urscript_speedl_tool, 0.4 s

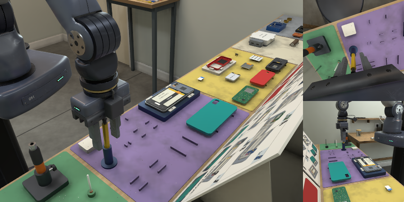R -100 371 420, -1 100 0, 65 1 76, 40. Base. Camera 449, -1 55 83, 100 1 0

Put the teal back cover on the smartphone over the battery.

speedl(in_tool([0.001, 0.003, -0.055, -0.02, 0.01, 0.02]), a=5)
rq_move(162)
set_base([0.000, 0.000, 0.000])
